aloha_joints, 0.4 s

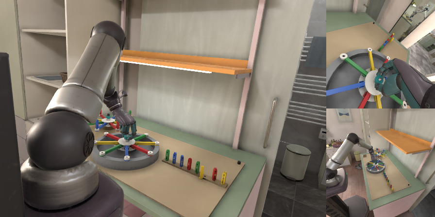R joints -25 53 16 75 137 -78 -34, 550 220 95, 7 5 -100, 3 -100 -5, 18, tips 15 30 124, 24 63 125, 6 64 125, -10 41 58, -21 40 53. Torso joints 726. Base. Camera -179 -339 483, 86 45 -26, 48 -87 8
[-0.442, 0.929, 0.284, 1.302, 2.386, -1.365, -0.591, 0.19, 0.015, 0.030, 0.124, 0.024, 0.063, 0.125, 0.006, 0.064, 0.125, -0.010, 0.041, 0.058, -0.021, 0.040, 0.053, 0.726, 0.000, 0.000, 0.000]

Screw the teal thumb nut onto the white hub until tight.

[-0.418, 1.013, 0.288, 1.124, 2.563, -1.545, -0.412, 0.04, 0.018, 0.059, 0.113, 0.022, 0.050, 0.121, 0.005, 0.050, 0.120, -0.010, 0.042, 0.056, -0.021, 0.041, 0.051, 0.726, 0.000, 0.000, 0.000]
